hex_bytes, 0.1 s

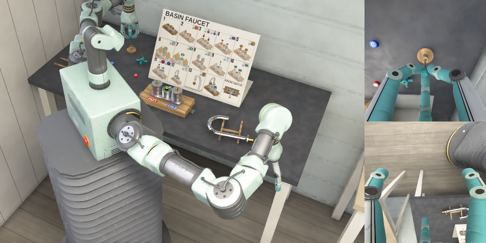R 298 1097 883, 0 100 0, -52 0 85, 142, tips 0 -82 147, 71 41 147, -71 41 147. L -225 1270 1891, 0 100 1, -15 0 99, 11, tips 0 13 146, 12 -7 147, -12 -7 146. Base. Camera 2205, 2 71 71, 100 -3 0

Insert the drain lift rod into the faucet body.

8008008008008008000008008008008008008008008008008008036F8800800800FFF800800800800800800800800800800800800
